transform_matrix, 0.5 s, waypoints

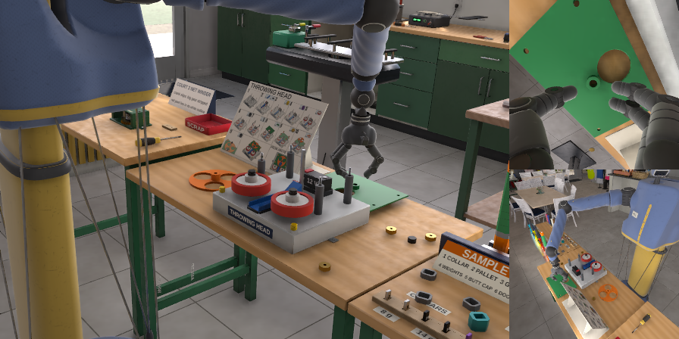R 834 -246 831, 0 0 -100, -83 56 0, 54, tips 0 -40 168, 15 37 164, -15 36 165. Base. Camera -516 -1518 1548, 55 75 -36, 81 -58 3
matrix: -0.560 -0.829 0.003 0.834 -0.829 0.560 -0.001 -0.246 -0.001 -0.003 -1.000 0.831; gripper: 0.054; thumb: 0.000 -0.040 0.168; index: 0.015 0.037 0.164; middle: -0.015 0.036 0.165
base: 0.000 0.000 0.000

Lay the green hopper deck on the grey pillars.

matrix: -0.560 -0.829 0.003 0.833 -0.829 0.560 -0.001 -0.250 -0.001 -0.002 -1.000 0.795; gripper: 0.042; thumb: 0.000 -0.033 0.159; index: 0.015 0.030 0.160; middle: -0.015 0.030 0.160
